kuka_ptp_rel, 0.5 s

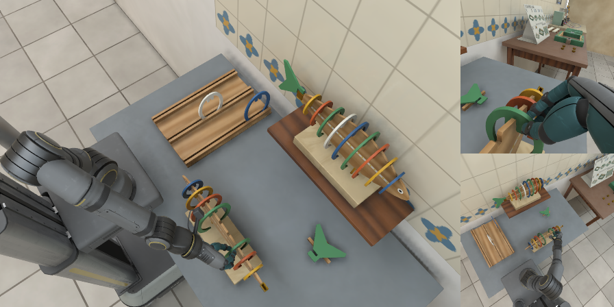R joints -23 -15 -97 137 137 9 -113, 240 -378 210, 59 -4 -81, -1 -100 4, 3, tips 13 31 105, 18 46 106, 3 46 106. Torso joints 584. Base. Camera 152 -506 1145, 25 35 -90, 80 -60 -1

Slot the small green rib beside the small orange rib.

PTP_REL {A1 -0.02, A2 0.08, A3 0.05, A4 0.01, A5 0.05, A6 0.01, A7 0.06}
GRIP(12.6)
SET_thumb({thumb_x -0.6, thumb_y -9.3, thumb_z 0.9})
SET_index({index_x 0.2, index_y 8.0, index_z 0.8})
SET_middle({middle_x -0.1, middle_y 6.4, middle_z 0.3})
